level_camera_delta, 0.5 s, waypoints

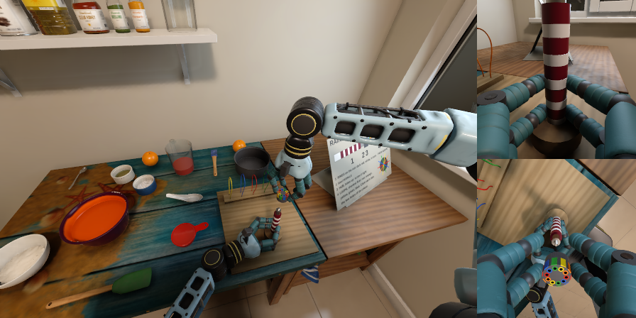R 135 389 328, 0 100 -1, 74 0 -67, 24, tips 19 -20 131, 19 20 131, -19 21 131, -19 -21 131. L 119 568 310, 85 2 52, 52 0 -85, 14, tips 19 14 129, 19 -16 131, -19 -15 131, -19 15 130. Base. Camera 1388, 0 64 76, 100 0 0

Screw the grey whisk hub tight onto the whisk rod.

R499534501500501500501t500499500i500501500m500489497r500508498 L500503500500500500487t500463473i500551445m500551446r500449447 B500500500
